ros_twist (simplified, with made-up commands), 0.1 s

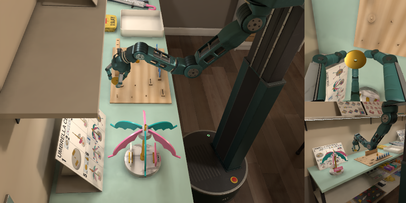R 620 -184 159, 19 -8 -98, -78 60 -20, 51, tips 0 -33 152, 30 17 152, -29 17 152. Base. Camera 881 903 1183, -27 -63 -72, -94 32 7

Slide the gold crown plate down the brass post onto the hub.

twist: {linear: {x: 0.051, y: 0.227, z: 0.133}, angular: {x: 0.01, y: -0.11, z: 0.25}}
gripper: {position: 0.036}
thumb: {thumb_x: 0.000, thumb_y: 0.000, thumb_z: 0.000}
index: {index_x: 0.000, index_y: 0.000, index_z: 0.000}
middle: {middle_x: 0.000, middle_y: 0.000, middle_z: 0.000}
cmd_vel: {linear: {x: 0.000, y: 0.000}, angular: {z: 0.00}}
